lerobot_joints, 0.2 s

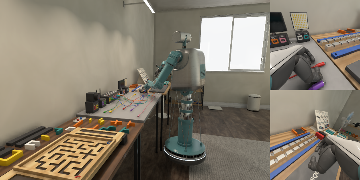R joints 32 24 -24 116 2 -98 82, 541 -235 188, 33 27 -91, 64 -77 0, 9, tips 18 30 106, 18 64 108, 6 43 74. L joints 28 17 -48 84 1 -41 88, 540 38 7, 21 -59 -78, -94 -33 0, 13, tips 18 -27 107, 18 -67 108, 6 -43 74. Torso joints 349. Base. Camera -670 1859 436, 59 -79 -18, -80 -59 0
{"right_j1.pos": 32.2, "right_j2.pos": 23.7, "right_j3.pos": -23.6, "right_j4.pos": 115.5, "right_j5.pos": 2.2, "right_j6.pos": -98.4, "right_j7.pos": 82.2, "right_grip.pos": 9, "right_thumb_x.pos": 17.6, "right_thumb_y.pos": 29.9, "right_thumb_z.pos": 106.1, "right_index_x.pos": 17.5, "right_index_y.pos": 64.3, "right_index_z.pos": 108.1, "right_middle_x.pos": 6.3, "right_middle_y.pos": 43.5, "right_middle_z.pos": 74.3, "left_j1.pos": 27.9, "left_j2.pos": 17.3, "left_j3.pos": -48.4, "left_j4.pos": 84.4, "left_j5.pos": 1.1, "left_j6.pos": -41.5, "left_j7.pos": 88.3, "left_grip.pos": 14, "left_thumb_x.pos": 17.5, "left_thumb_y.pos": -26.9, "left_thumb_z.pos": 106.7, "left_index_x.pos": 17.5, "left_index_y.pos": -67.1, "left_index_z.pos": 107.8, "left_middle_x.pos": 6.4, "left_middle_y.pos": -43.3, "left_middle_z.pos": 74.1, "t1.pos": 349.4, "forward.pos": 0.0, "left.pos": 0.0, "turn_left.pos": 0.0}

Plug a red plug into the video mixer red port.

{"right_j1.pos": 32.2, "right_j2.pos": 23.7, "right_j3.pos": -23.6, "right_j4.pos": 115.6, "right_j5.pos": 2.2, "right_j6.pos": -98.4, "right_j7.pos": 82.2, "right_grip.pos": 9, "right_thumb_x.pos": 17.7, "right_thumb_y.pos": 29.6, "right_thumb_z.pos": 106.2, "right_index_x.pos": 17.5, "right_index_y.pos": 64.0, "right_index_z.pos": 108.0, "right_middle_x.pos": 6.2, "right_middle_y.pos": 43.4, "right_middle_z.pos": 73.7, "left_j1.pos": 28.1, "left_j2.pos": 15.5, "left_j3.pos": -48.5, "left_j4.pos": 81.3, "left_j5.pos": -0.3, "left_j6.pos": -39.7, "left_j7.pos": 88.4, "left_grip.pos": 14, "left_thumb_x.pos": 17.5, "left_thumb_y.pos": -26.4, "left_thumb_z.pos": 106.7, "left_index_x.pos": 17.6, "left_index_y.pos": -67.2, "left_index_z.pos": 107.7, "left_middle_x.pos": 6.4, "left_middle_y.pos": -43.3, "left_middle_z.pos": 74.2, "t1.pos": 349.4, "forward.pos": 0.2, "left.pos": 0.2, "turn_left.pos": 0.0}
